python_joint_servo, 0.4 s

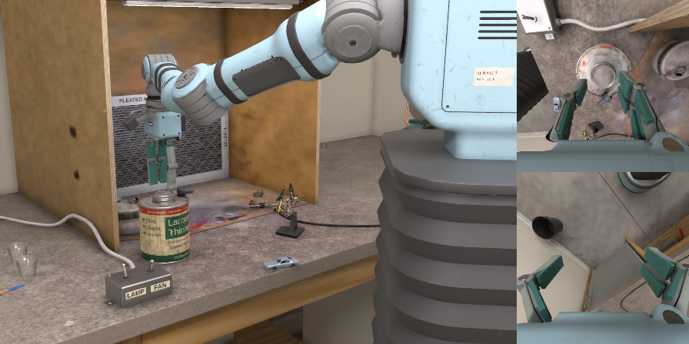R joints 68 21 46 9 -115 -16, 521 -387 1126, 0 0 -100, 0 100 0, 120. L joints 32 57 57 47 -101 -78, 349 587 1035, 0 -1 -100, 76 65 0, 52. Torso joints 488. Camera -885 244 1353, 97 11 -23, 11 -99 0
right.servo_j([1.187, 0.375, 0.803, 0.152, -2.009, -0.284])
right.gripper.move(0.120)
left.servo_j([0.559, 1.002, 0.991, 0.824, -1.765, -1.354])
left.gripper.move(0.052)
torso.move(0.488)

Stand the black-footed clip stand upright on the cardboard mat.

right.servo_j([1.186, 0.375, 0.805, 0.153, -2.011, -0.284])
left.servo_j([0.564, 1.007, 1.044, 1.030, -1.825, -0.742])
left.gripper.move(0.055)
